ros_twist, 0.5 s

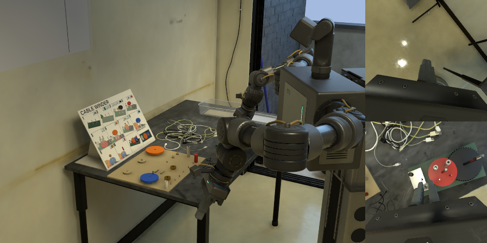R 167 -647 115, 26 -34 -90, -80 -61 0, 13. L 507 291 202, 42 0 -91, 0 -100 0, 0. Base. Camera 699 1454 925, -11 -93 -34, -99 12 0

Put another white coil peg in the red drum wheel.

right_twist: {linear: {x: -0.050, y: -0.031, z: -0.040}, angular: {x: 0.00, y: 0.00, z: -0.10}}
right_gripper: {position: 0.000}
left_twist: {linear: {x: 0.000, y: 0.000, z: 0.000}, angular: {x: 0.00, y: 0.00, z: 0.00}}
left_gripper: {position: 0.000}
cmd_vel: {linear: {x: 0.000, y: 0.000}, angular: {z: 0.000}}
